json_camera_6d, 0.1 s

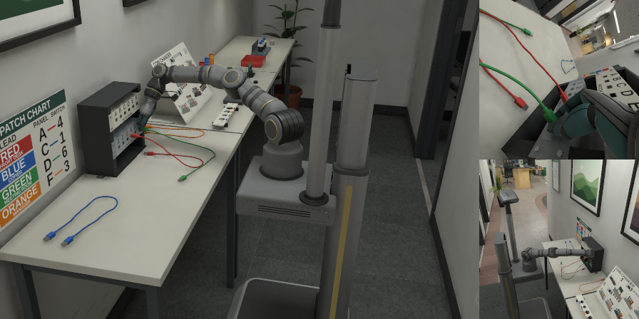R -367 -120 1817, -35 81 47, -21 42 -88, 2, tips 13 30 105, 14 51 105, 5 38 53. Base. Camera 797, 2 -90 -44
{"arm": {"position": [-0.367, -0.120, 1.817], "rotation": [0.912, 0.409, -0.024, -0.212, 0.422, -0.881], "gripper": 0.002, "thumb": [0.013, 0.030, 0.105], "index": [0.014, 0.051, 0.105], "middle": [0.005, 0.038, 0.053]}, "base": [0.000, 0.000, 0.000]}

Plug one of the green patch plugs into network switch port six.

{"arm": {"position": [-0.368, -0.121, 1.817], "rotation": [0.912, 0.411, -0.023, -0.212, 0.423, -0.881], "gripper": 0.000, "thumb": [0.013, 0.047, 0.098], "index": [0.016, 0.036, 0.100], "middle": [0.005, 0.038, 0.052]}, "base": [0.000, 0.000, 0.000]}
